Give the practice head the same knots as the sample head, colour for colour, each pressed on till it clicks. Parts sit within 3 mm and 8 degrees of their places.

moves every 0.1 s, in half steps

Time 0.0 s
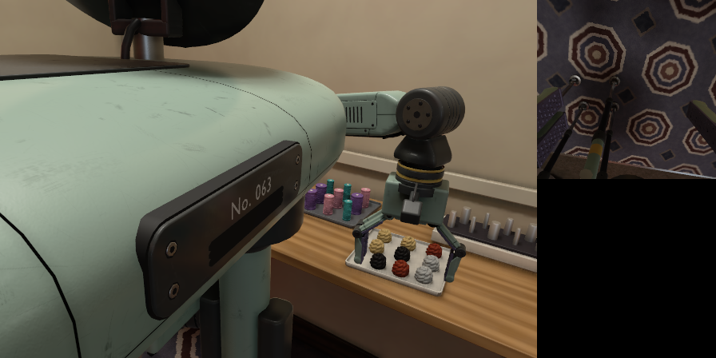C520 R558579378500600500591500458120e496538441

hold
B501501499
B502505498
B505510497
B508515495
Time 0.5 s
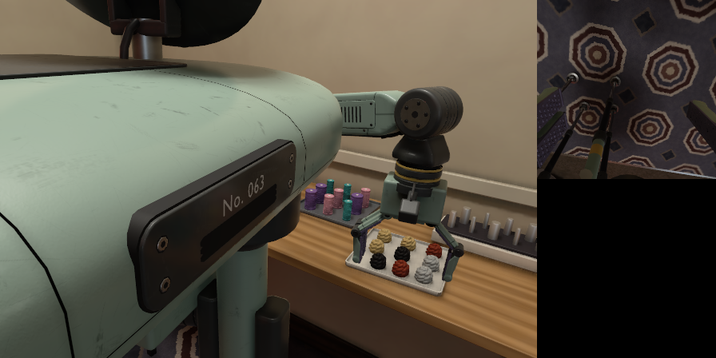C520 R557579379500600500590500457120e495538442

B510519492
B513524490
B515528489
B517532488
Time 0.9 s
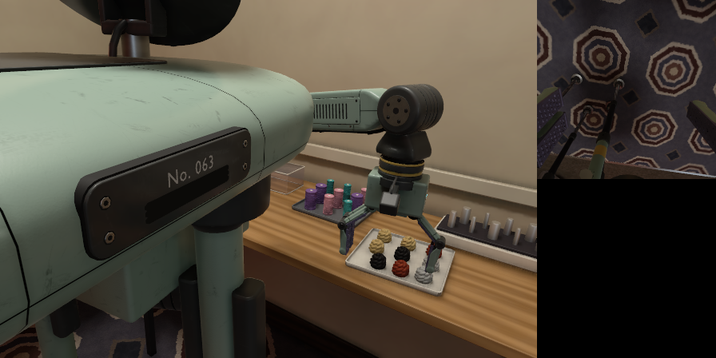C520 R553579386500600500589500455120e492538450

B518535487
B520538485
B521540484
B522541484
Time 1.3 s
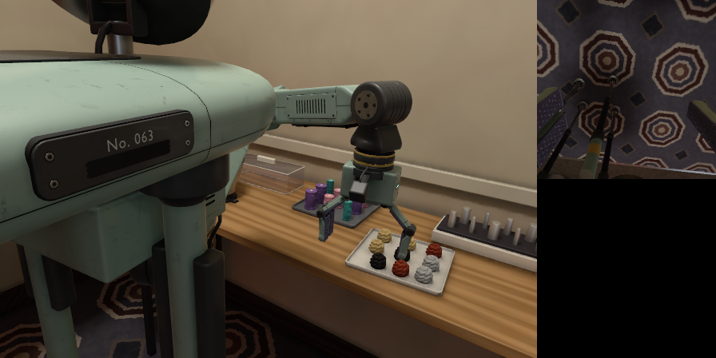C520 R545579396500600500587500451120e487538463

B523543483
B523543483
B523544483
B523544483
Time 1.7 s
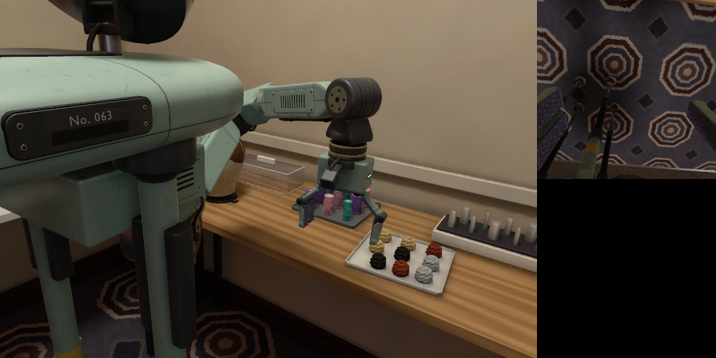C520 R537579408500600500585500447120e483538478

B523543483
B522541484
B521539485
B519536486
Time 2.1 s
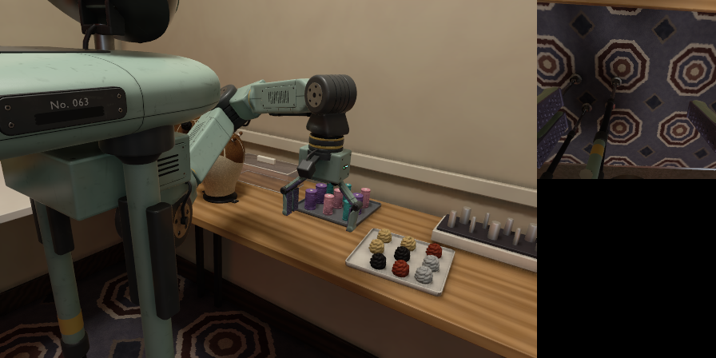C520 R530579420500600500582500443120e479538492

B518533487
B515529489
B514526490
B511521492
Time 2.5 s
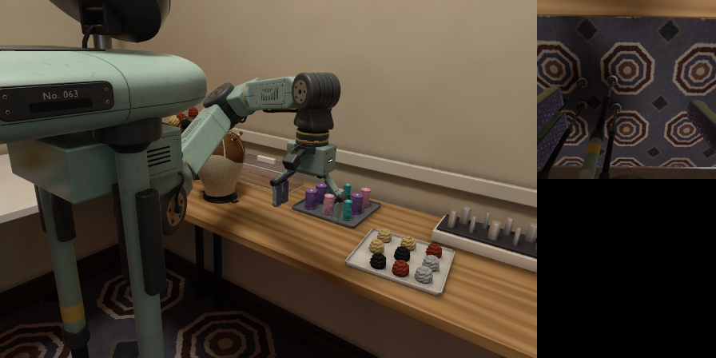C520 R525579430500600500580500440120e476538503

B509517493
B506512495
B504507497
hold
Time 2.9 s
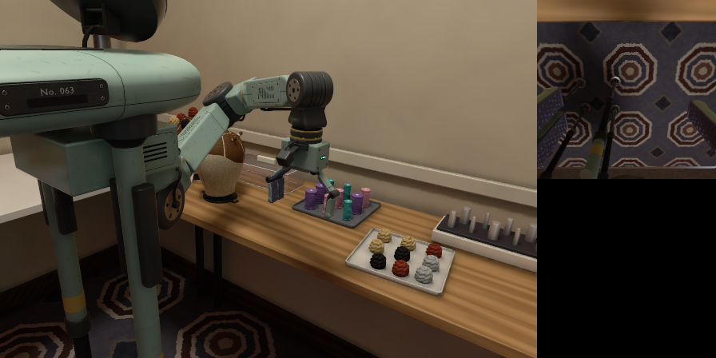C520 R523579434500600500579500439120e476538508

hold
hold
hold
hold
hold
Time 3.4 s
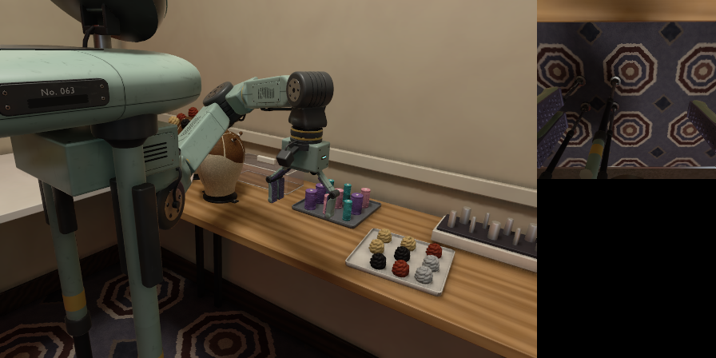C520 R523579433500600500579500439120e476538508

R517508506500502500460
R538516513500506500460
R560526522500514500460
R573534528500522500460
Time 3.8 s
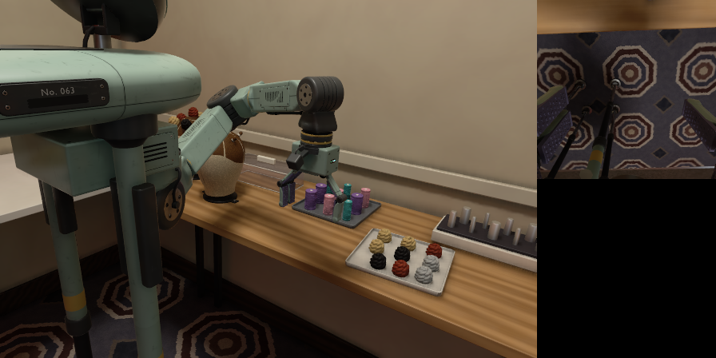C520 R530582436500600500576500435109e479541508

R581540531500528500460
R587540532500532498460
R589540532502532498460
R587538532502532498467
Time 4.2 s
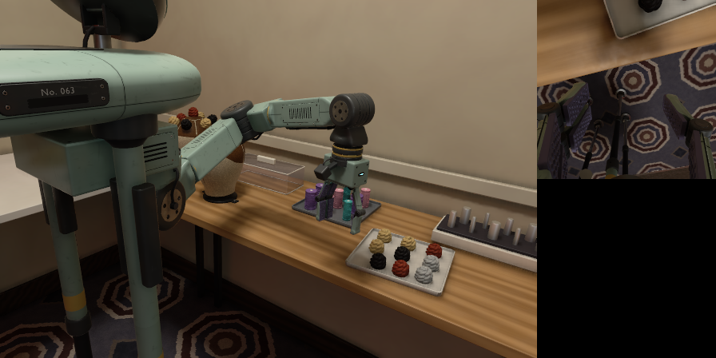C520 R548591443499600500560500420073e488550507

R587538532500532498500
R588540534500532498500
R581540531502528498500
R573538528502526498500
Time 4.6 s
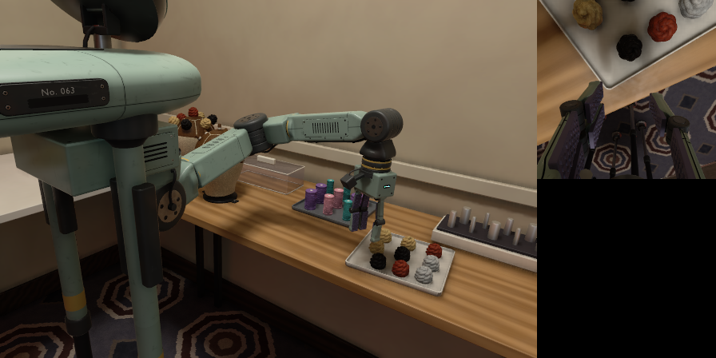C520 R566599450499600500540500409050e496557504

R558532522500522498500
R540526514500516498500
R519514507
hold
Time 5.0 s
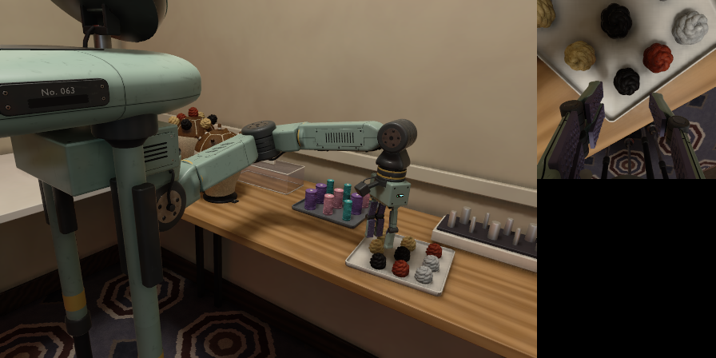C520 R575605453499600499529500404050e500561502

hold
hold
R502526500
R502554500
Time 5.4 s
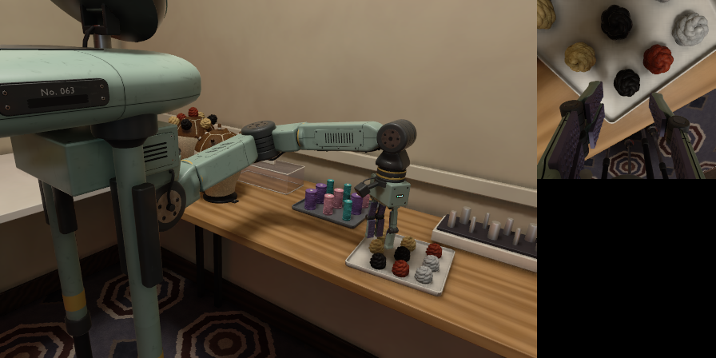C520 R575606453500600500530500404050e500561502

R502564500
R500554500
R500538500
R500524500500500500476
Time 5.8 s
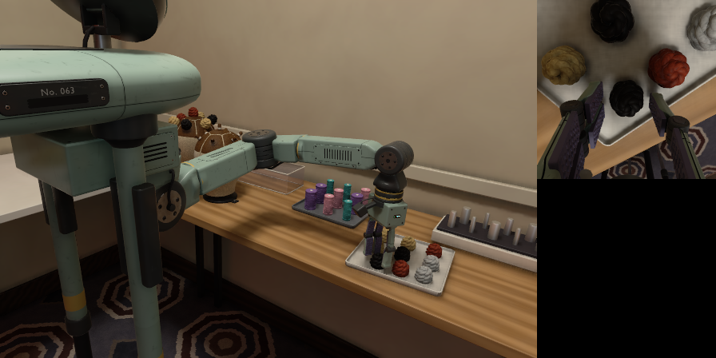C520 R575617453500600500530500404050e500567503

R500514500
hold
hold
R500500500
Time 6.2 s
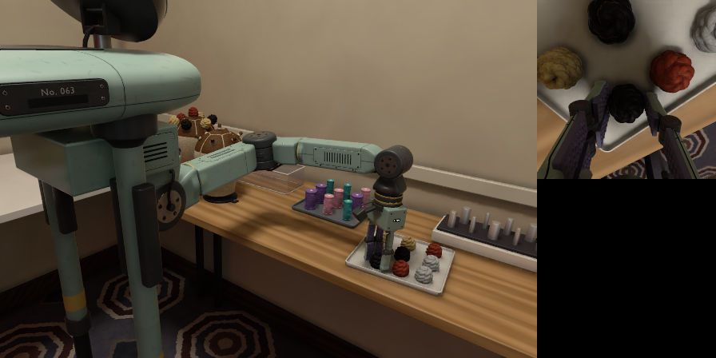C520 R575620453500600500530500404038e500568503

hold
hold
R494478503
R485456510
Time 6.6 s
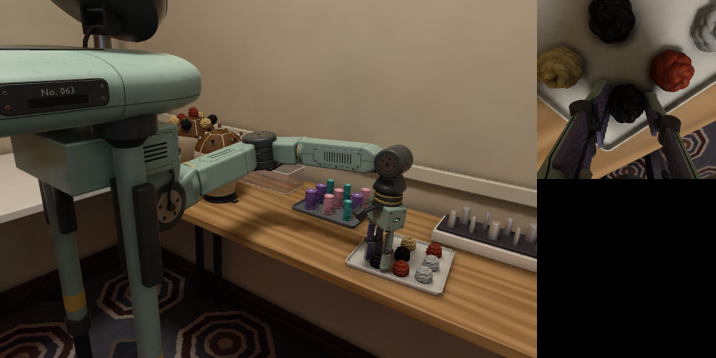C520 R575618454500600500530500404037e500567503

R463442525504500499500
R439442541506498499500
R422448551510496497500e423446539
R415456558514492496500e410432535
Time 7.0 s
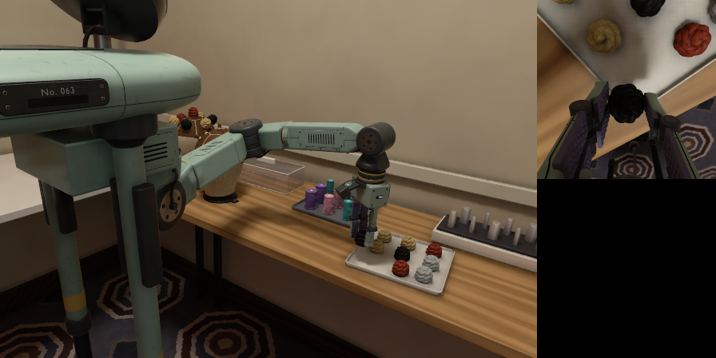C520 R564607461502600504531503405037e489559509

R411460559518492497500e409438529
R411462559518492497500
R410462561518490497500
R412462561518490497500
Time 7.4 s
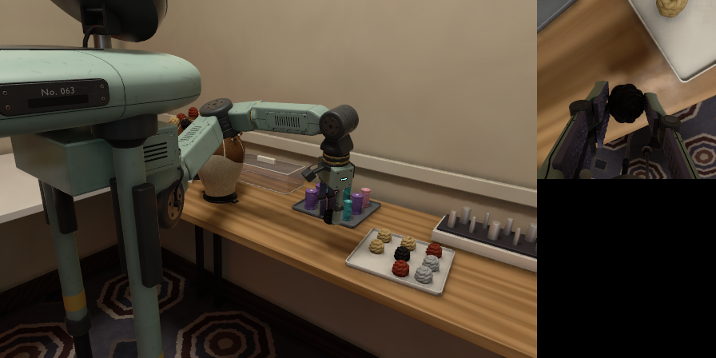C520 R544598473505598517537514408037e468548515

R414462561518490497500
R414460561518492497500
R414460561520492497500
R414458563520490497500
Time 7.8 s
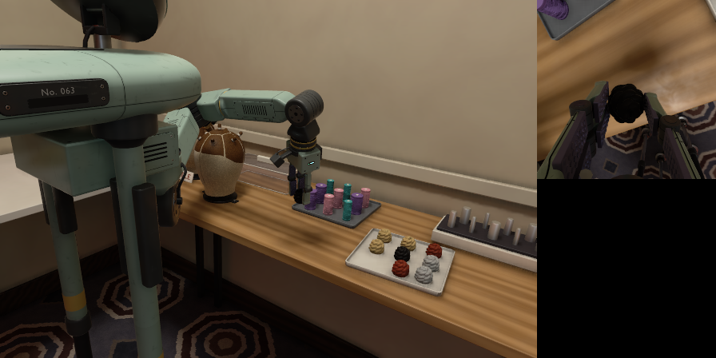C520 R526590486506595530543525413037e447543517

R414458563518490497500
R412458563518490497500
R414460561520490495500e389484473
R416460560520490495500e383476460
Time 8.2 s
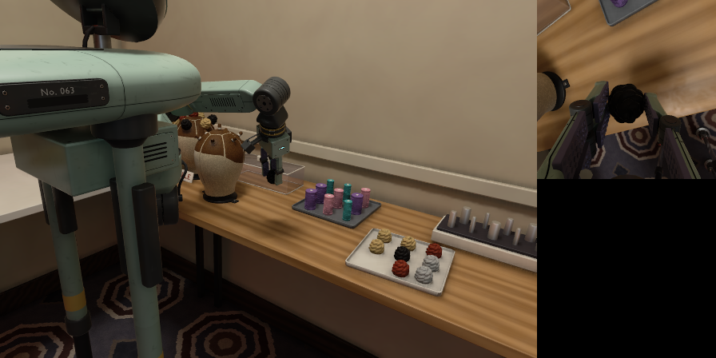C520 R508581498507590543550534420037e425541514

R412458563518490497500e387492459
R414460561518492497500e392496451
R416462560518490497500e391494441
R412458561520490495500e399510442
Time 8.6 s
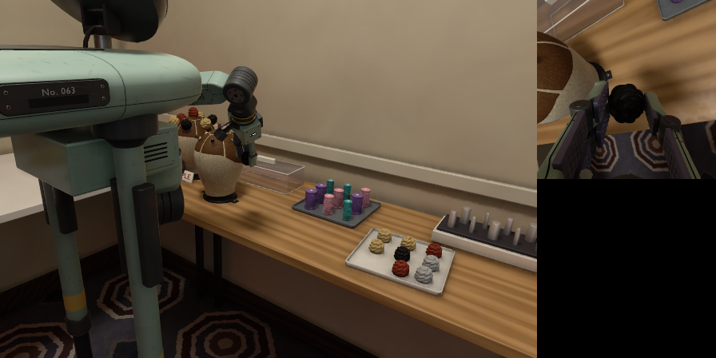C520 R489573511506583555556543429037e400539502

R411460559520490495500e402514435
R411460559520490495500e404510425
R415460557518492497500e420520433
R423464553516492498500e432518435
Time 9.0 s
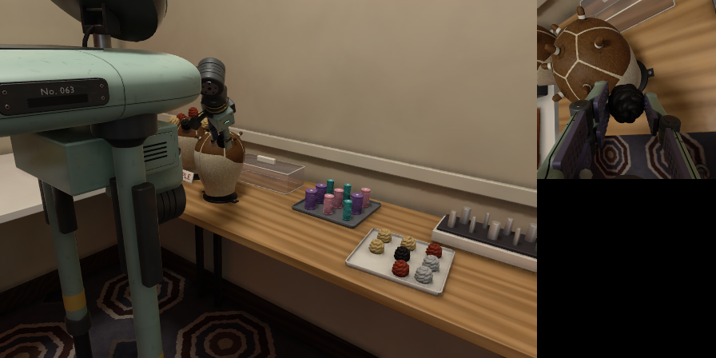C520 R470564523505575566562550439037e381544488

R446482546514492496500e451504440
R468496533510494499500e470500462
R484504518506498499500e488506484
Re495504495
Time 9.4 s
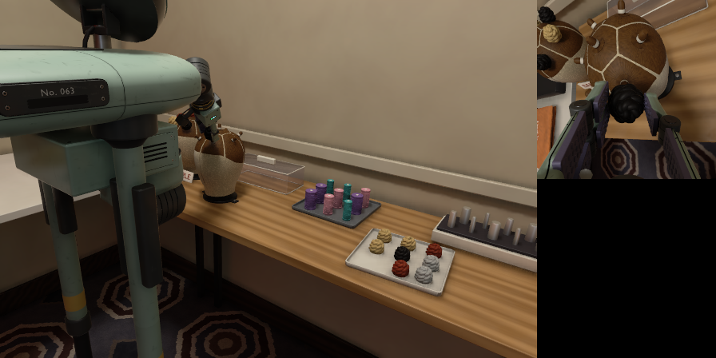C520 R462562531503570571565553445037e374545480

hold
hold
R503506510
R505512520
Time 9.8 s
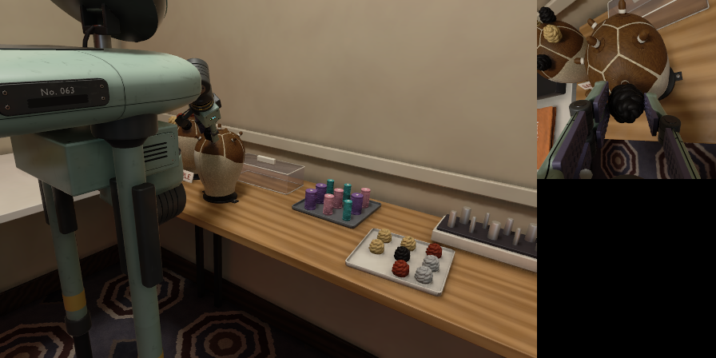C520 R462563531503570571565553445037e374545480

R503516524500502500500
R503516520
R501518520
R501520520
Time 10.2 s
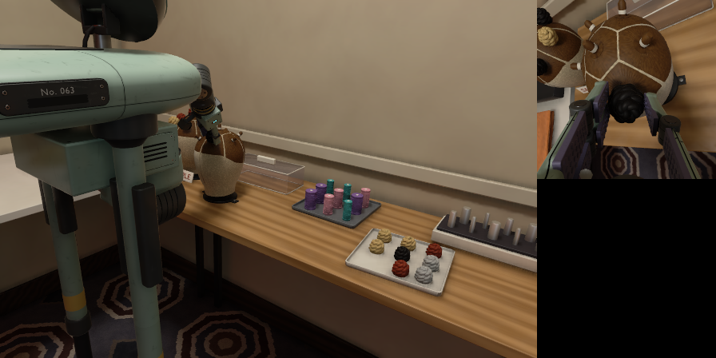C520 R462566536504570571564553445037e374547481

R501522522
R503524524
R503520522
R503520522
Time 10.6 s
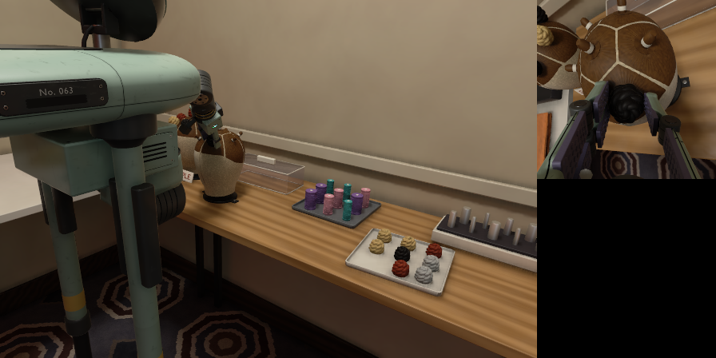C520 R462569539504570572564553445037e374549482

R503520524
R503522524
hold
hold
R503508510
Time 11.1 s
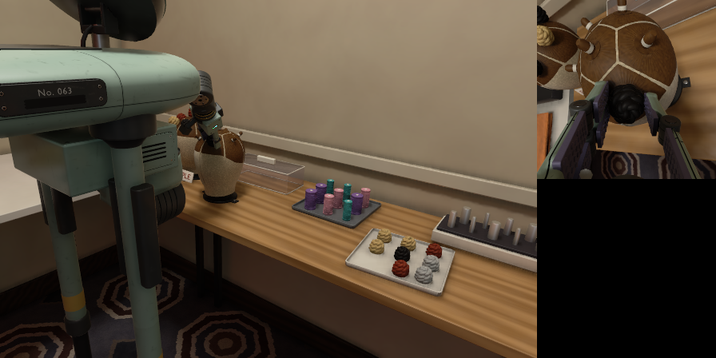C520 R462570539503569572564554445038e374549482

R502498498
R501496496
R501494496
hold
hold
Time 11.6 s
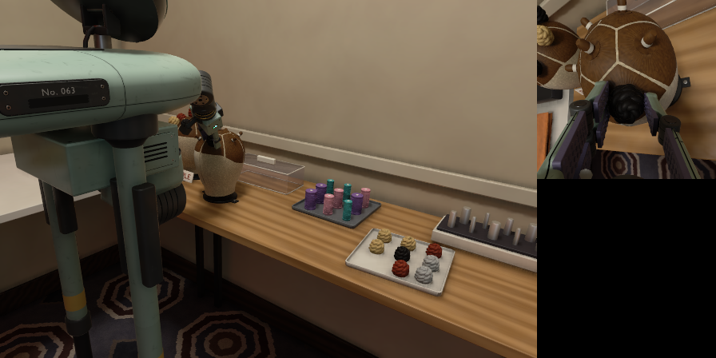C520 R462570539503570572564553445037e373548482

R501494496500500500512
hold
hold
hold
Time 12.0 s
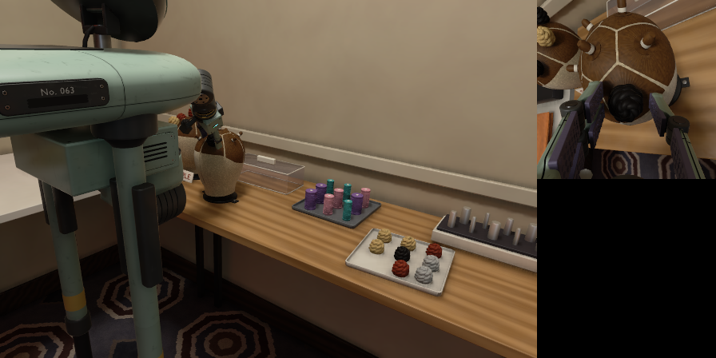C520 R463569539503570572564554445050e374548482

hold
hold
R501494490
R504482473
R520476453498502500500
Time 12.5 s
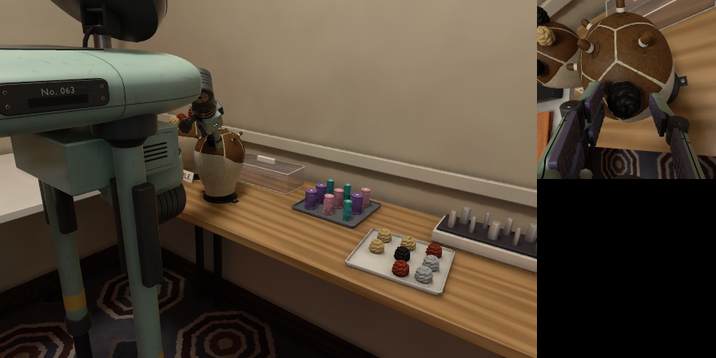C520 R463567536503570572564554445050e374547481

R544482437
R565494428496506499500
R579510428492510497500e558472550
R585520431488514498500e570486565
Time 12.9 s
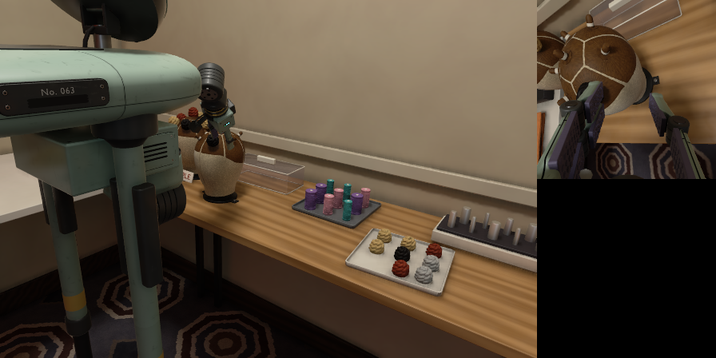C520 R475565522507572569562551441050e382539487

R588526435488514498500e578490568
R590528435488516498500
R588528435485516496500
R584528438485516496500e580482539
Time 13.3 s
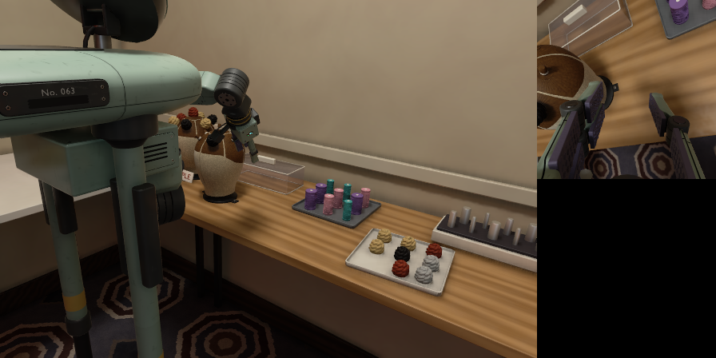C520 R494571508515577561556544430050e399535499

R588530437485516496500e597504555
R586530439487516496500e600508550
R588528437487516496500e601504540
R588526435487516496500e609518541
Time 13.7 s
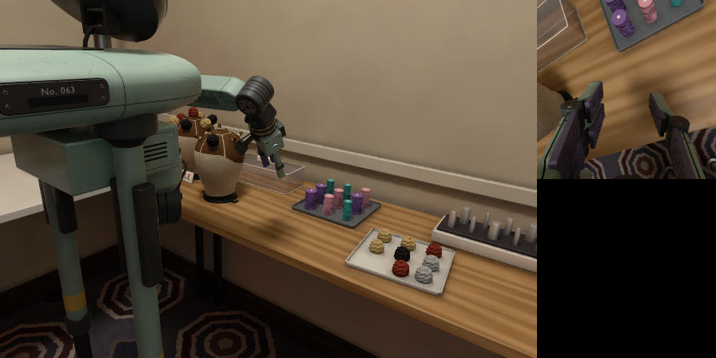C520 R513577495524582551549536420050e420534509

R586528435488516498500e606522535
R588530435488518498500e604518524
R584526438487516496500e606532519
R586526435487516496500e605538517
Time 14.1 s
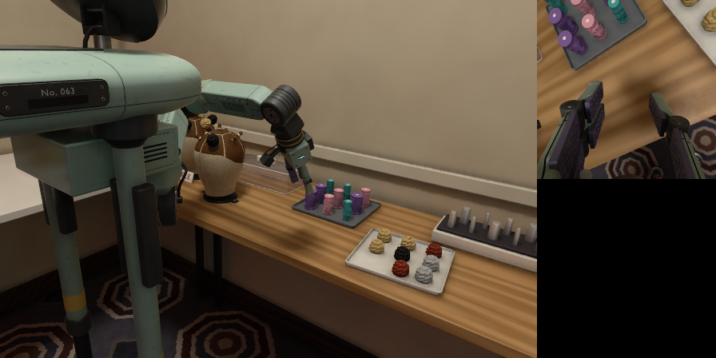C520 R531583481531586541539527412050e444539515

R586528437487516496500
R588526435487516496500
R588524435487516496500
R586526437487516496500
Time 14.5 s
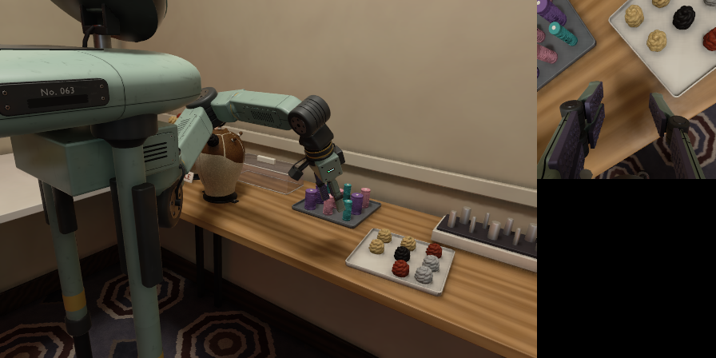C520 R550589468536589529530518406050e464543514

R586526439485516496500
R588526437485516496500e578532483
R588528439487516496500e578536479
R585530442487516496500
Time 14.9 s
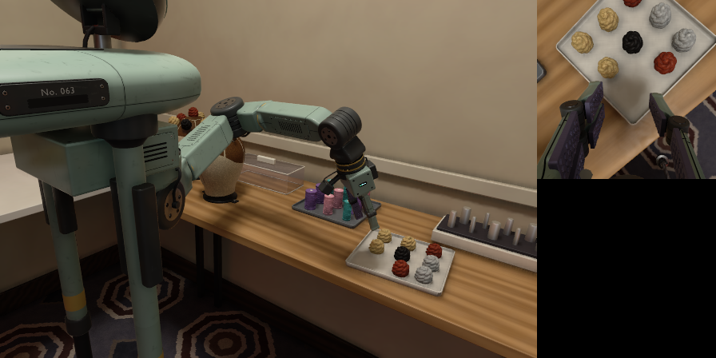C520 R568595455540590516519509402050e481549510

R581532444487516496500
R565534458489512495500
R543536478493510495500
R523528493495506497500
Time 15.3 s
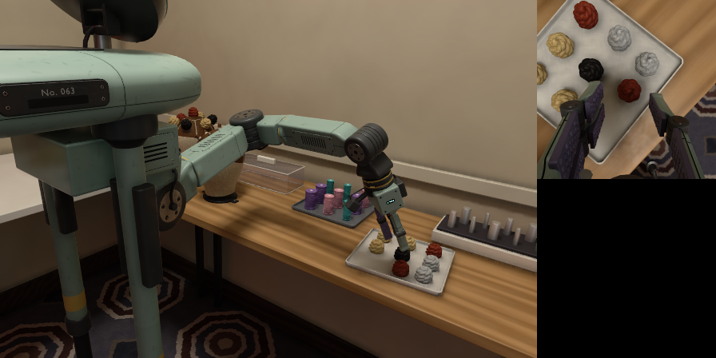C520 R582602445543590505510501401050e492555506

hold
hold
hold
hold
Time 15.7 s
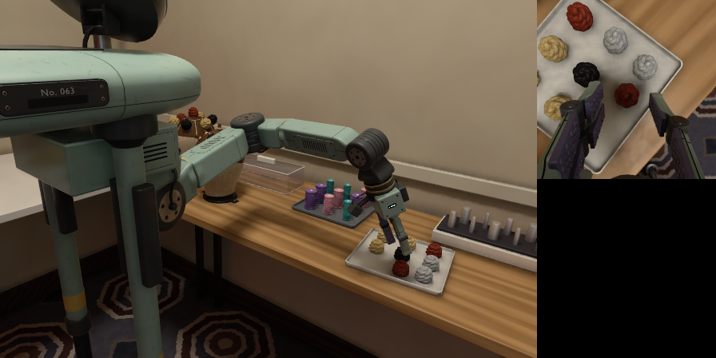C520 R583604445543590504509500400050e493557506

R506526501
R514552500
R516560502
R512550500
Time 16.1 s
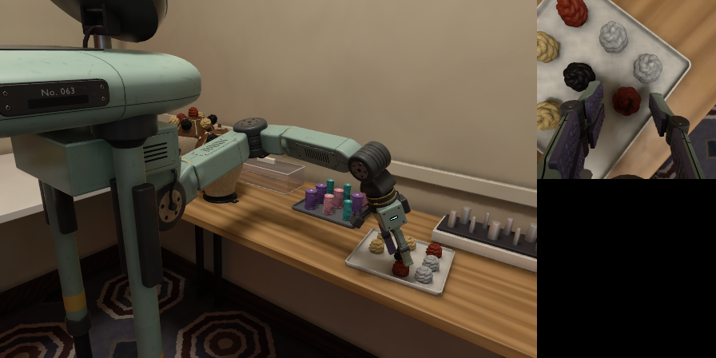C520 R585612445543590504509500400050e494560506

R506536501
R504524501500500498476
R502514502
R500506500
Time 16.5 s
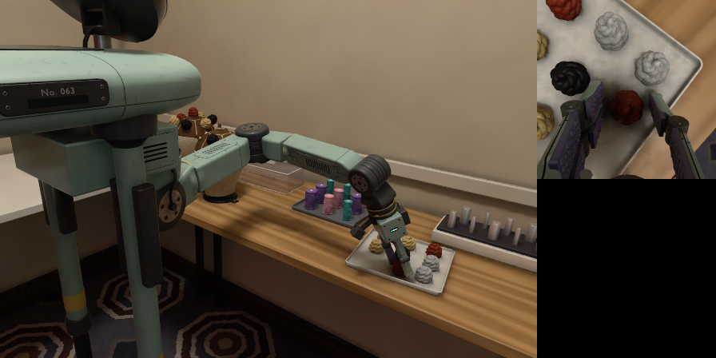C520 R586618446544590504509500400046e495563506

hold
hold
hold
hold
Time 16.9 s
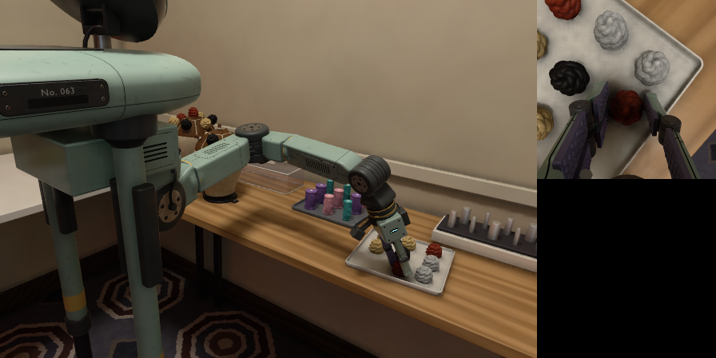C520 R586618446544590504509500400038e495563506

hold
R496476503
R493452507
R480430519e477472509
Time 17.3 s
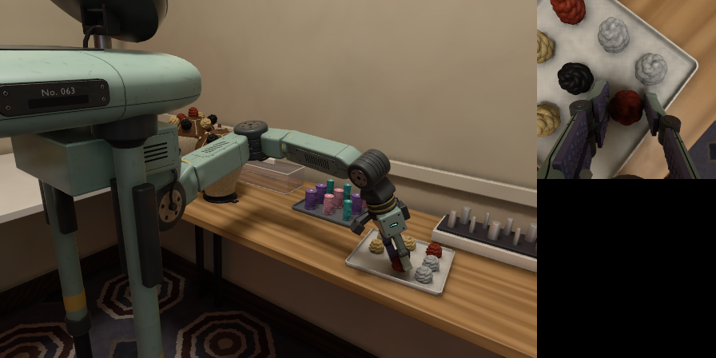C520 R586613446544590504509500400037e494561507

R468416531500496502500e462468518
R452416543500492502500
R441424553500488502500
R434436560502486502500
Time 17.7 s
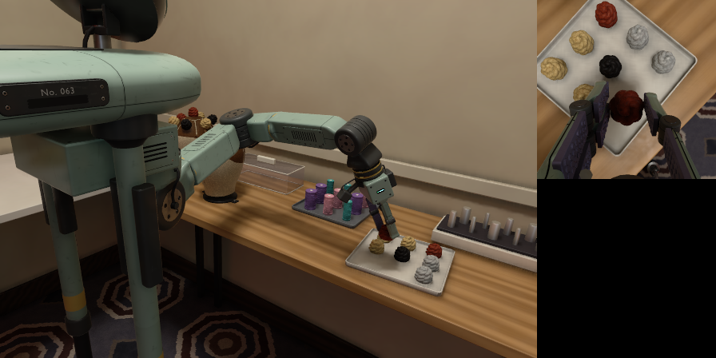C520 R576596455543590506514500401037e483554511

R429442567502484502500
R425448569504482501500
R425454571505480503500
R424456573505480503500
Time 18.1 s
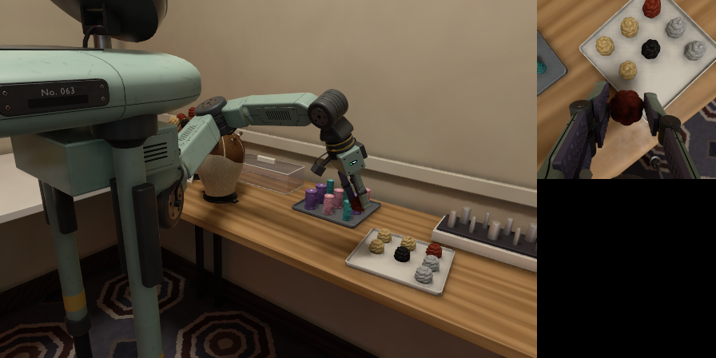C520 R561585469542590514527503404037e466548516

R424460573505480503500
R422460576505480503500e419492510
R424464573505482503500
R422464576505482503500
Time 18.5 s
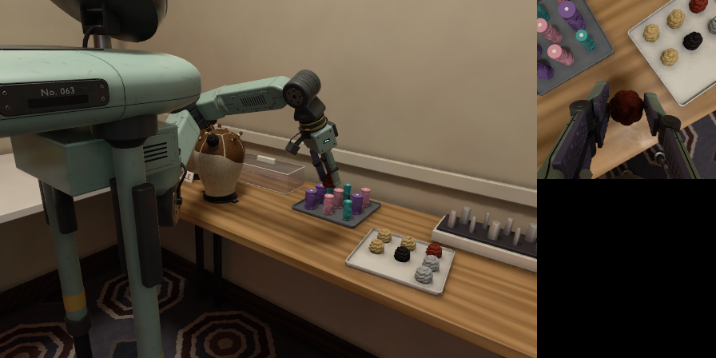C520 R544576484538590522539506408037e448546518

R424464573503482504500
R422466576502482502500
R422466576502482500500
R422466576502482500500
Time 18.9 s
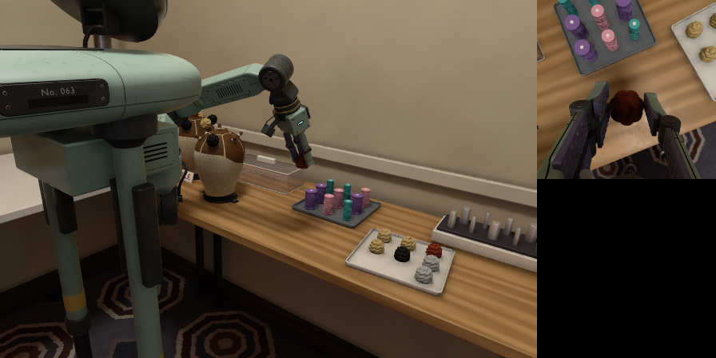C520 R527569500534590528551507414037e429547517

R424466575502484500500
R424468575500486500500e415494474
R422468578498486498500e415490468
R422468576498486498500
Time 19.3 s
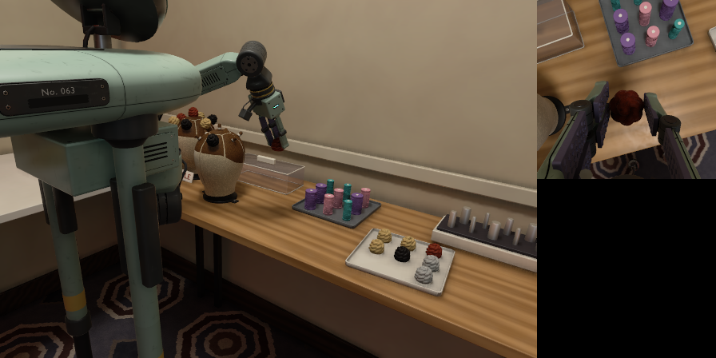C520 R511561516532589531560507420037e412547512

R424470575498486498500
R426472575498486498500e441500470
R424472575498486498500e440486460
R422470576497486496500e449494465
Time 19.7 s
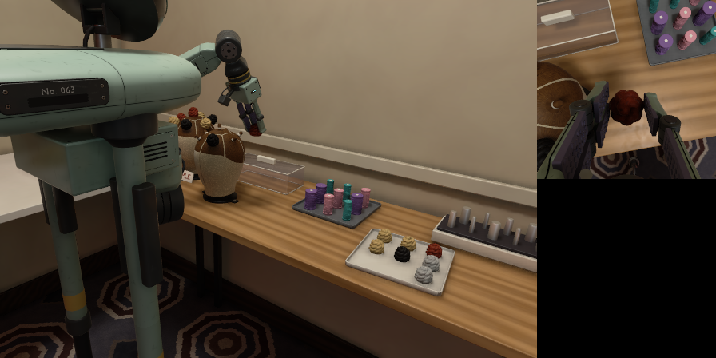C520 R496556530530590532567504426037e399547505

R424472575497486496500
R422476578498486498500
R422478576498486498500
R426480573500486498500
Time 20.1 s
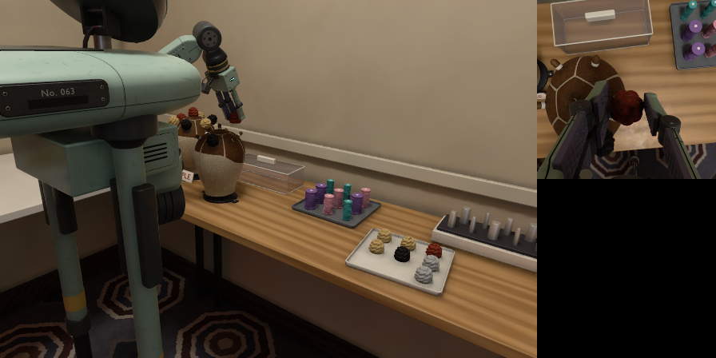C520 R477550548529590533574500433037e392549501

R431486570500486500500
R449502552500488502500
R470516531500492500500
R488516514502496500500
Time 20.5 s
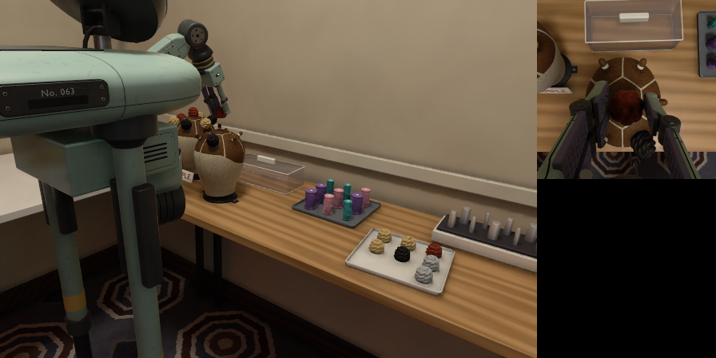C520 R466549558527590535579500439037e389550500

R497506505
hold
hold
hold
hold
